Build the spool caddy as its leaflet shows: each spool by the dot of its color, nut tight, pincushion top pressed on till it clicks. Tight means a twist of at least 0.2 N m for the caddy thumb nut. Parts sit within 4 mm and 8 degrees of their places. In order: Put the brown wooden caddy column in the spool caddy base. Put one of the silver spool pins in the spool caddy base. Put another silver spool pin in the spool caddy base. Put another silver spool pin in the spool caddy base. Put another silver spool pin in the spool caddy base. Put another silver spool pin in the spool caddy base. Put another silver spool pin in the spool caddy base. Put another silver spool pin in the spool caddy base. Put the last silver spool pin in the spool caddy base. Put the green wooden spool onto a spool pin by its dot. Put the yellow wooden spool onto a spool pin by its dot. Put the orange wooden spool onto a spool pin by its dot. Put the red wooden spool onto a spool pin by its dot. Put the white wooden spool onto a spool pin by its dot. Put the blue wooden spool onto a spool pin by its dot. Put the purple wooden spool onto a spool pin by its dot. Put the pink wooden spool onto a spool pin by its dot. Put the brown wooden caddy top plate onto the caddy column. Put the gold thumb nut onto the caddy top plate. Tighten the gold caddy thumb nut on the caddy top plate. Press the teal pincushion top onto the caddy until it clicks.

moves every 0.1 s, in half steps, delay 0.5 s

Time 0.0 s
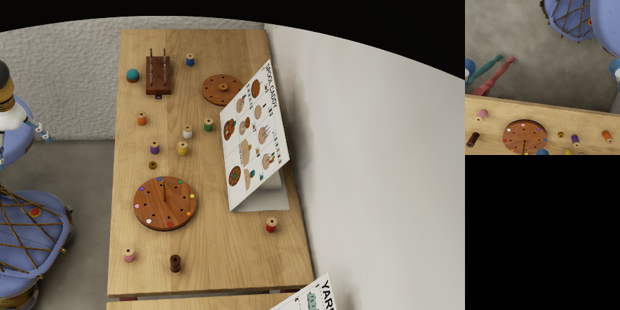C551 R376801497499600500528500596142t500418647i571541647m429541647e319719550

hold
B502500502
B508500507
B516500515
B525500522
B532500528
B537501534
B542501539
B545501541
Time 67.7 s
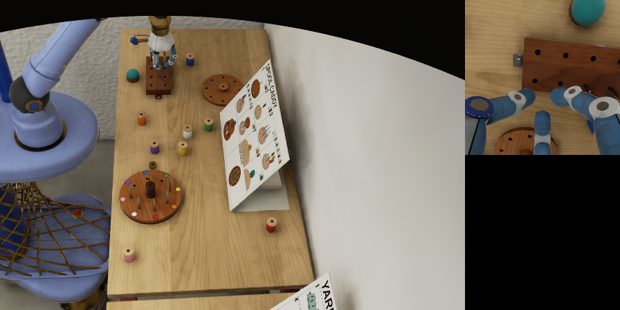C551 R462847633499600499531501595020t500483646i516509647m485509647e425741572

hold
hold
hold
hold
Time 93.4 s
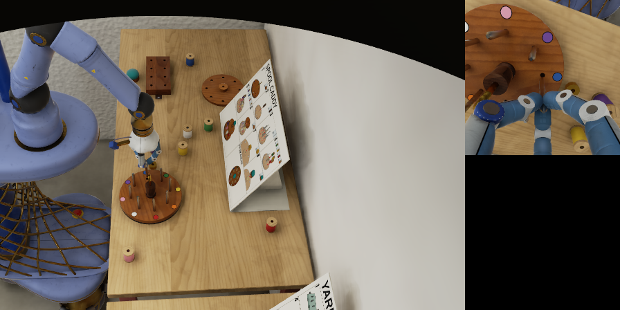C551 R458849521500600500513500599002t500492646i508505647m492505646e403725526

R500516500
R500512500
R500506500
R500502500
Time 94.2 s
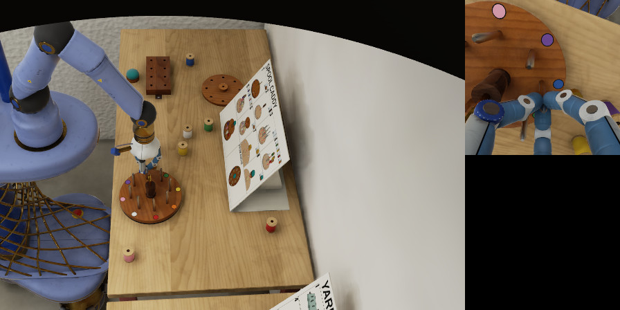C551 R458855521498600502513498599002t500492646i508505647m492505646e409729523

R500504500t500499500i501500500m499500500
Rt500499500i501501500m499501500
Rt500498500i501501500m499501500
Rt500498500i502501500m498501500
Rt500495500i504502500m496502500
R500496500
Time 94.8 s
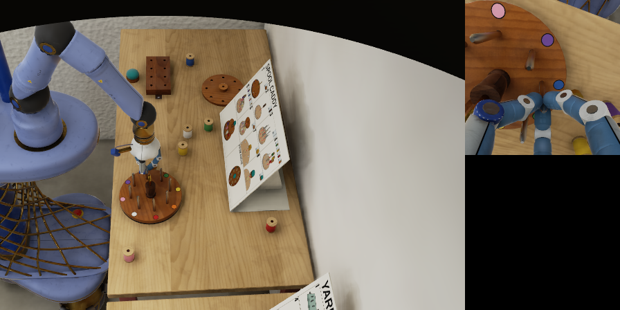C551 R458856521498600502513498599003t500491646i509505647m491505646e409729523

R500480500m498501500
R501464502t500498500
R507456510
R517458520500502500500
R535470543500504500500
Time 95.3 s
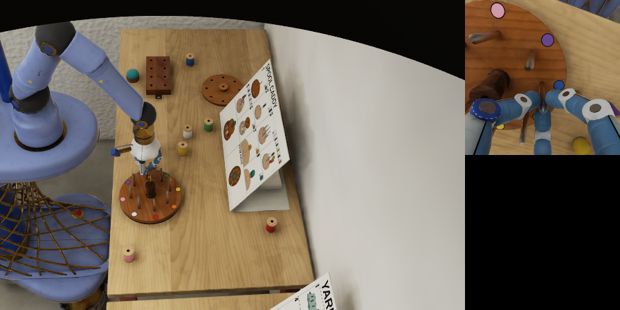C551 R458856521498600502513498599010t500488646i512506647m488507647e409729523

R551484564500508500500t500497501i502502500m497501500
R562500578500510500500t500492501i507505500m492504500
R565508583500512500500t500486500i512507500m488507500
R565516583500512500500
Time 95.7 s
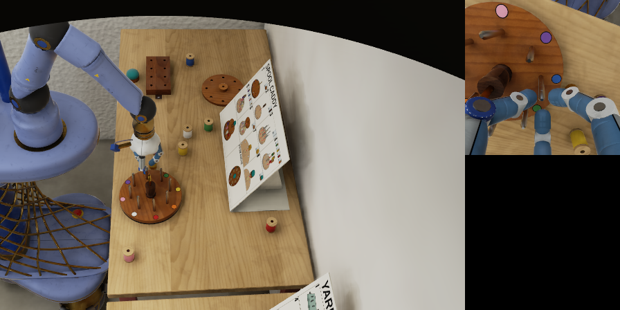C551 R458850522498600502513498599016t500484646i514508647m486508647e405727525

R565518583501514497500
R565520583501514497500m497502500
R564520582499514498500e560538530
R564520582499512498500e558542533
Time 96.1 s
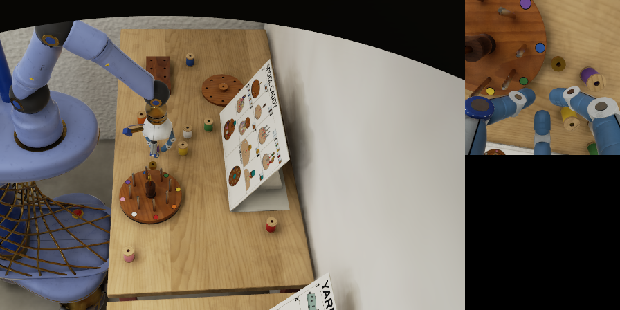C551 R468846534498600501518499598021t500481647i516509647m484509646e410728529

R565520583501512497500e554544540
R562520581501512497500e550546544
R560520577498510496500e546548546
R555518568498508496500
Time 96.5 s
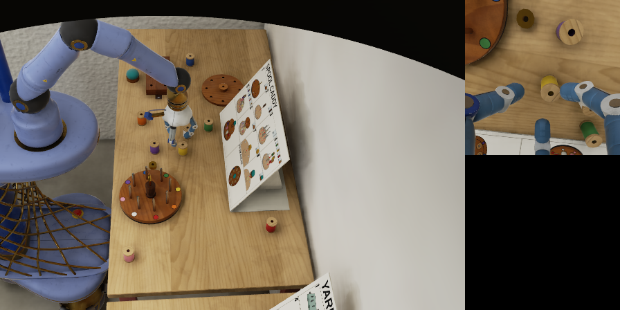C551 R482849551498600501528499596044t500470646i526515647m474515647e423735534

R544514556501506497500
R533508539
R523506527501502497500
R511504512
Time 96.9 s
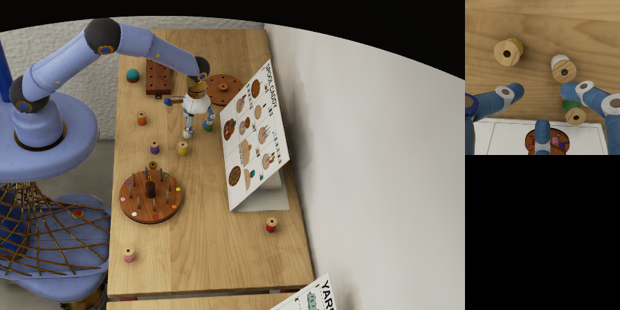C551 R496854569499600500536500593045t500470646i526515647m474515647e436744543

hold
hold
hold
R495510498
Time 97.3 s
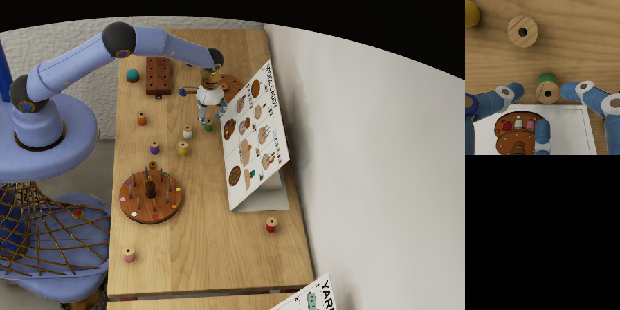C551 R506857581499600500540500591045t500470646i526515647m474515647e443754550

R491522496
R491530496
R495530498t500502500i497498499m502499500
R498526501t500504500i495497499m504497500
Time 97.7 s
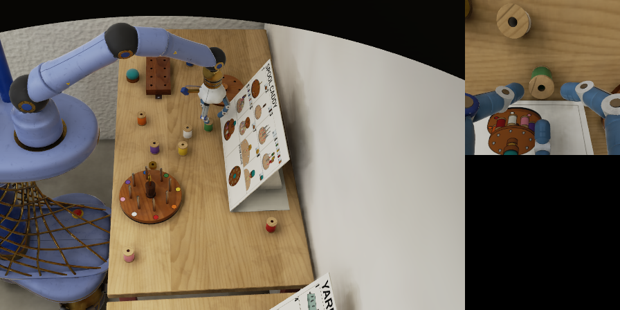C551 R507857582500600500541500591045t500470646i526515647m474515647e444755551

R500518500t500504500i495497500
Rt500504500i496498500m504497500
Rt500504500i496498500m504498500
R500500500t500504500i496498500m505498500
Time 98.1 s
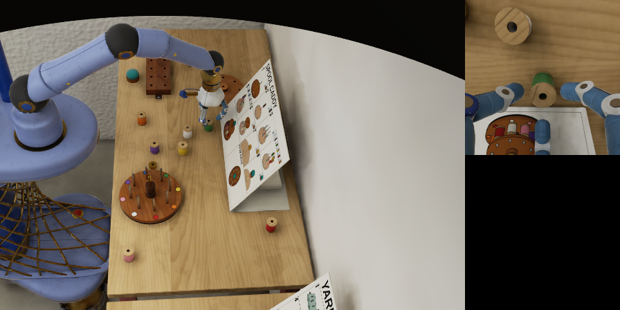C551 R506861582500600500541500591045t500470646i526515647m474515647e444756551

Rt500504500i496498500m505498500
Rt500504500i496498500m505498500
R499496498t500501500i497498499m503498499
R498480496t500505498i492495496m508495496
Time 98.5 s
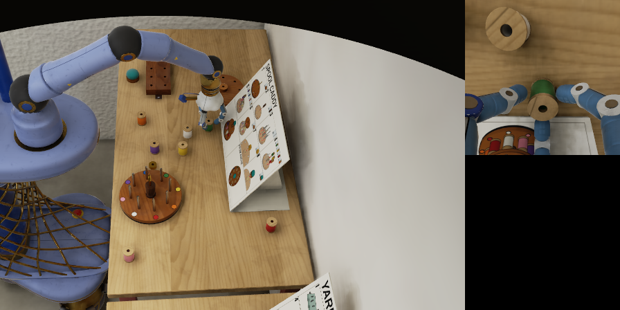C551 R506865582500600500541500591036t500473646i522512647m477513647e445757552

R495462489500502500500t500509496i487493493m513492493
R482444469500508500500t500511495i486493493m514492493
R471436448501514502500
R461438428501520502500
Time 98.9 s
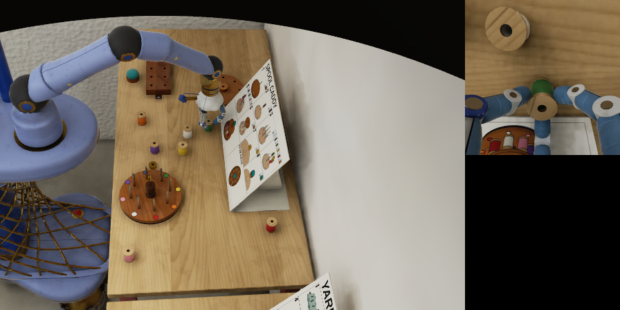C551 R506865582500600500541500591028t500478647i519511647m481511647e445757552

R454444418500524500500
R450450411498526501500
R449454409499528503500
R449456409501528502500
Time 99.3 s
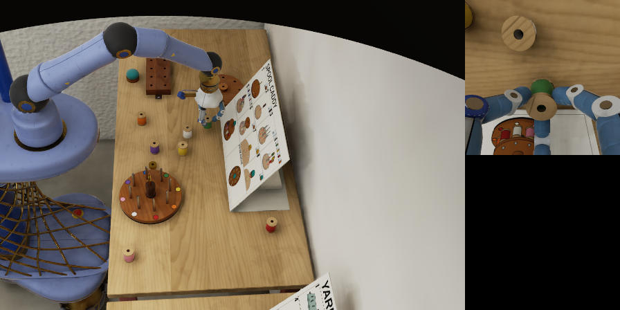C551 R504859579501600500543500590026t500478646i518510646m482510647e442752549

R449458409501528502500
R449458409499528503500
R449458409499528503500
R449458409498526501500
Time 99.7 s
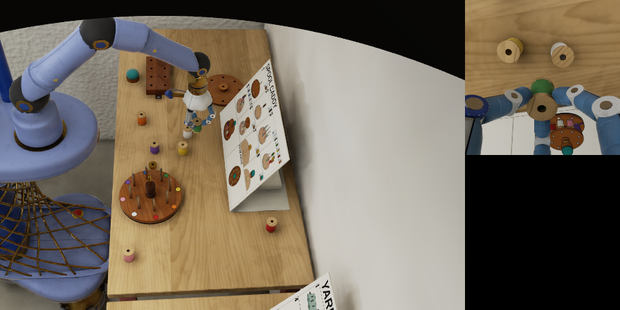C551 R495847563501600500557499582026t500479646i518510646m482510647e430739542

R451462413498522501500
R457470425499516503500
R465480437499512503500
R475494455
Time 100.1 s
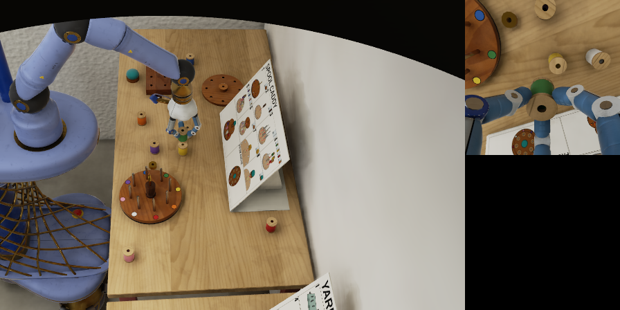C551 R484838544501600500573499569026t500479646i518510646m482510647e416730536

R484506472
R494506488500502500500
hold
R500500500
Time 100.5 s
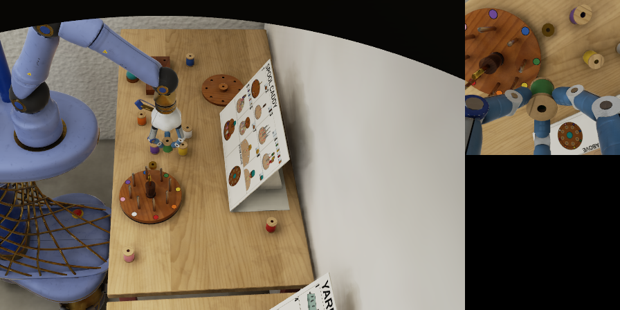C551 R473830526501600500583499556026t500479646i518510646m482510647e404724534

hold
R500502500
R501514502498500501500
R500530504
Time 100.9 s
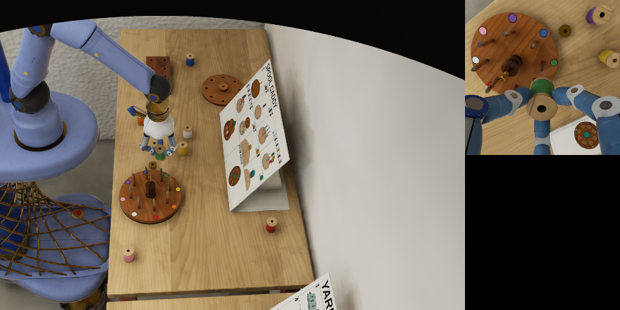C551 R469830520500600500585500553026t500479646i518510646m482510647e402724533

R500544504
R499550503
R501544502499500498500
R500534500
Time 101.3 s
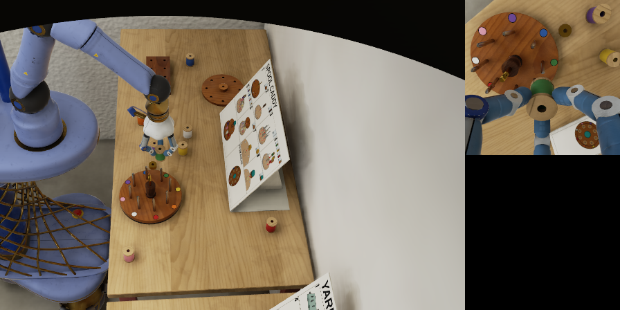C551 R469830520500600500585500553026t500479646i518510646m482510647e402724533

R499524498
R500518500
R500520500
R500528500
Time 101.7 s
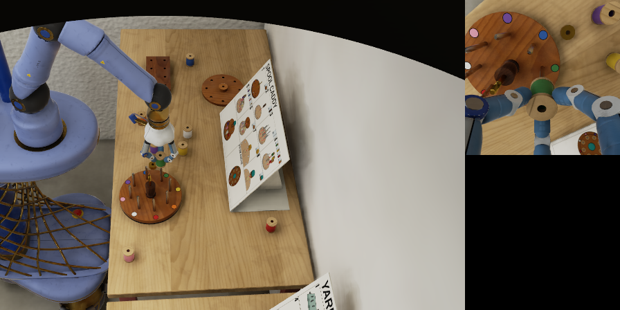C551 R469840520500600499585500553026t500479646i518510646m482510647e406726531

R500540500
R500546500
R498546501
R500538500
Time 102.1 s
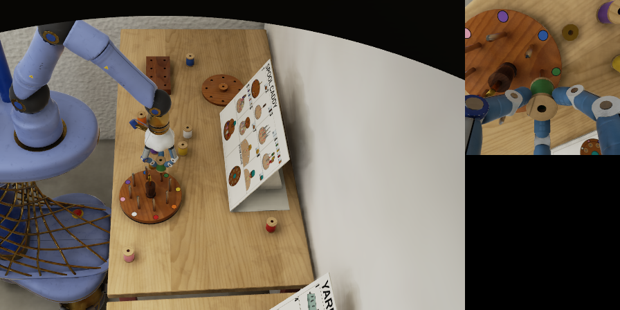C551 R469845520500600499585500553026t500479646i518510646m482510647e410727530

R500530500
R500522500
hold
hold
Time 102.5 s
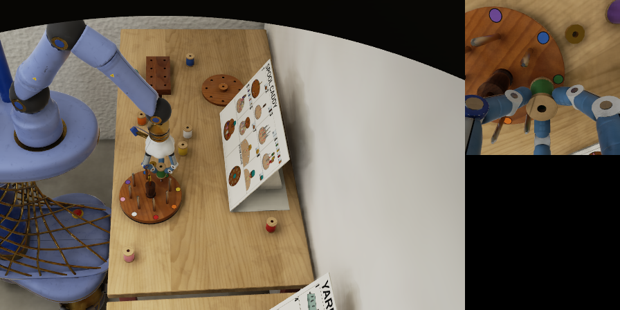C551 R469854520500600499585500553026t500479646i518510646m482510647e415730529

hold
R499502498
R501504497t500507497i491494496m511495495
Rt500502499i497498499m504498499
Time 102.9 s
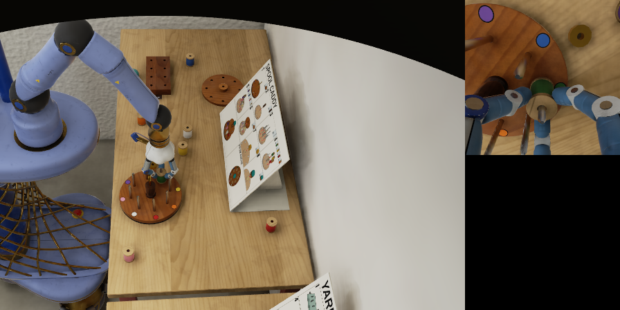C551 R469859520500600499585500553026t500479646i518510646m482510647e419733527

Rt500499500i500501500m499500500
Rt500499500i501501500m499500500
Rt500498500i501501500m498501500
Rt500498500i502501500m498501500
Rt500496500i503502500m496502500
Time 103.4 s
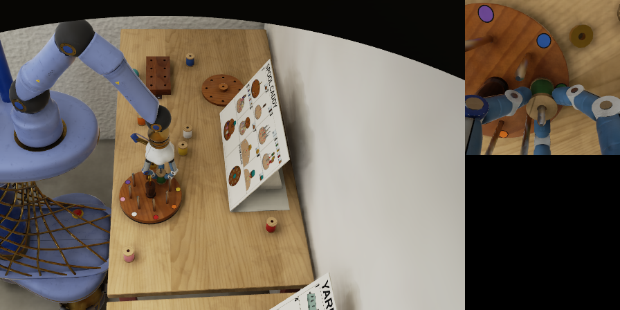C551 R469860520501600499585500553026t500479646i518510646m482510647e420733527

Rt500498500
Ri503502500
Rt500499500
hold
hold
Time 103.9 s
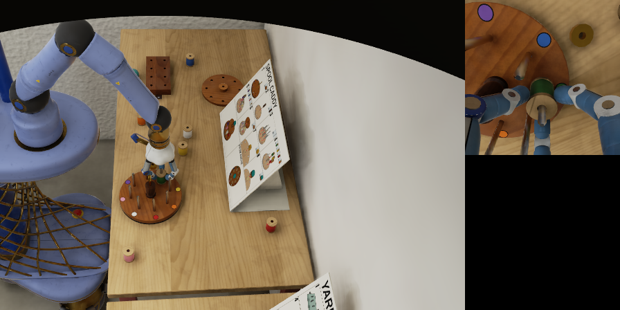C551 R470860520501600499585500553030t500476646i520511647m480511647e420733527

hold
hold
hold
hold
R500498500
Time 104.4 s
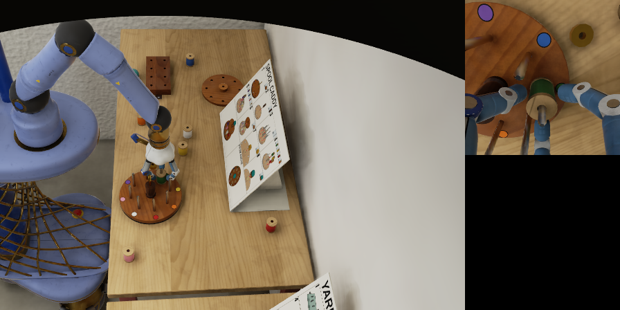C551 R470860520501600499585500553039t500473646i524514647m476513647e420733527

R500482500
R501464502
R503448510
R507442519500498500500t500497500i502501500m498502500
R516452537501496502500i503502500m497502500
R526470554501494502500
R534492575501494502500
R537510586500492500500
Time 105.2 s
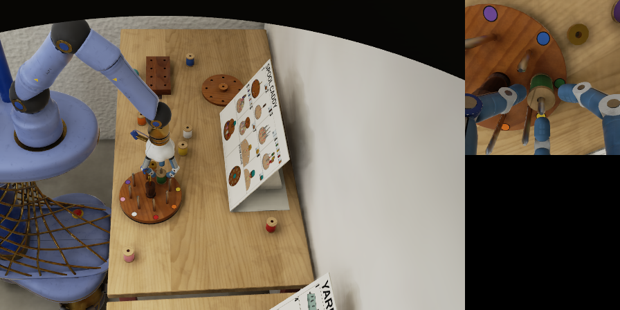C551 R470855520501600499585500553039t500472646i524514647m476513647e417732528

R540522587502492499500
R538528584502494499500
R529530570502494499500
R522532556
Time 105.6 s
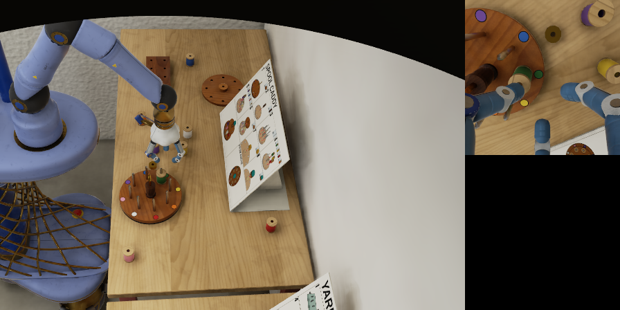C551 R474846529500600499583500556044t500470646i526515647m474515647e413729532

R516530535502498499500
R509524518
R504514507
hold
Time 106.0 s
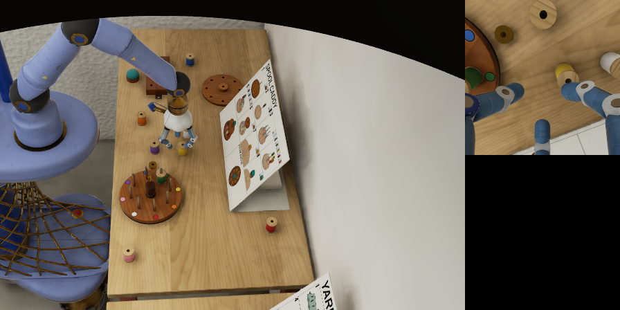C551 R482851547500600499580501560045t500470646i527516647m473515647e422733538

hold
hold
R497510499
R496524500
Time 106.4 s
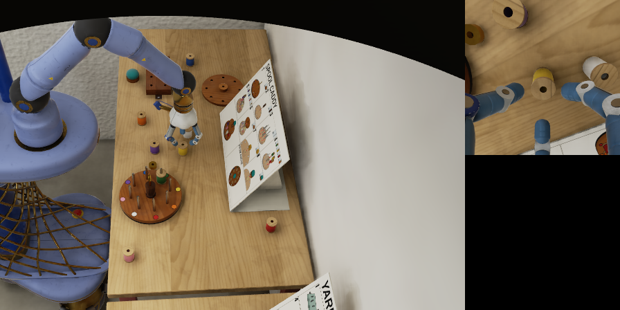C551 R485857554500600500579500561045t500470646i527516647m473515647e428737541

R496530500
R497530499t500502500i497498500m503498500
R499524498t500505500i495497500m505497500
R500518500m505497500
Rt500505500i495497499m505497499
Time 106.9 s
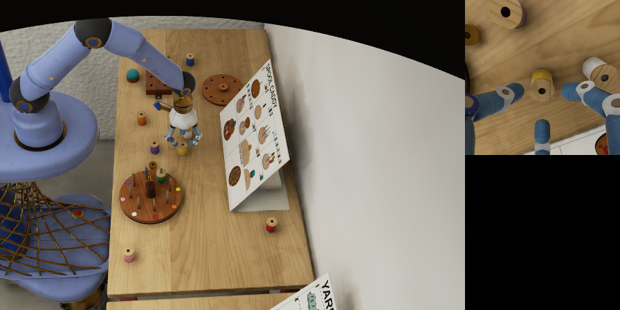C551 R485857554500600500579500561045t500470646i527516647m473515647e429738541

R500502500t500505500i495497499m505497499
Ri495497500m505497500
Rt500505500m504498500
Rt500502499i497498499m503498499
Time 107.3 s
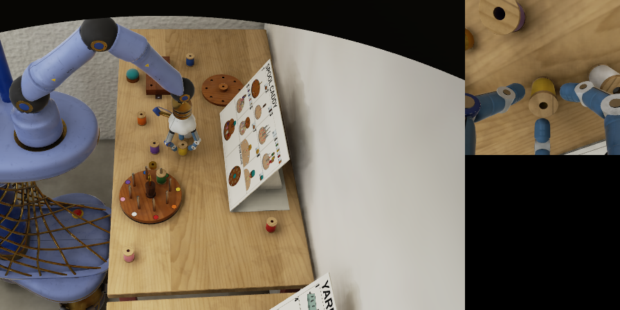C551 R484864554500600500579500561043t500471646i525515647m475514647e432741541

R499498498t500506497i492495495m508495495
R499484494t500510495i487492492m513492492
R497466486500504500500i487493493m513493493
R494452467500516500500
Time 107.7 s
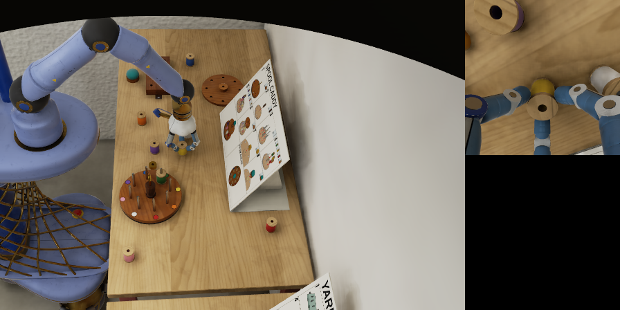C551 R484865554500600500579500561029t500477647i520511647m480511647e433741541

R491446451500526500500
R490446445501534502500
R491452446501536502500
R492456450500536500500
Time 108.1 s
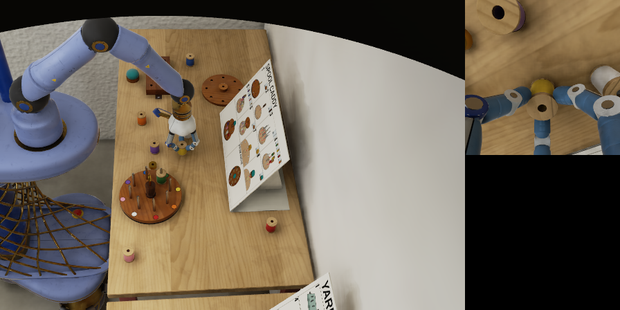C551 R484864553500600500579500561027t500478646i519510646m482510646e432741541

R492458450498536501500
R491462453498536501500
R493462452500538500500
R492460450500538500500
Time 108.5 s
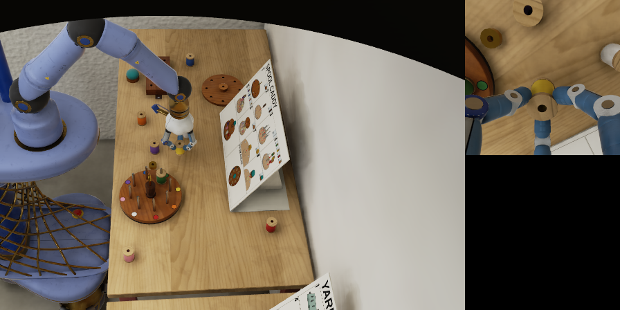C551 R482853545500600500588500547026t500478646i519510646m482510646e424735538

R490462449501536502500
R491460446501536502500i487495494m511492494
R491458442500536500500
R491460442498532501500
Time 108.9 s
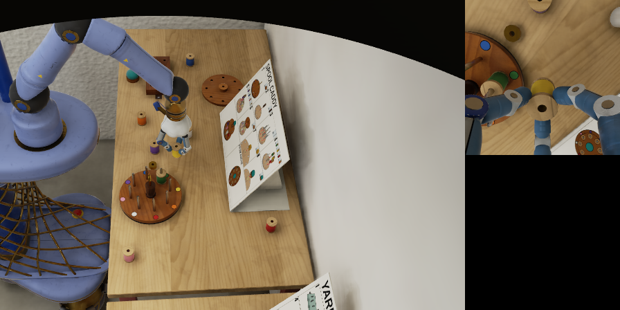C551 R481845534500600500598500521026t500478646i519510646m482510646e418731536

R490466445498526501500
R492480457500514500500
R495496473500504500500
R498502487
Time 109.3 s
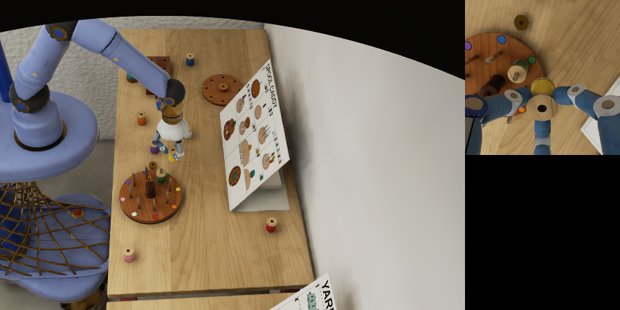C551 R479836523500600500600500494026t500478646i519510646m482510646e412728535

hold
R500500500
Ri488493495
R500502500
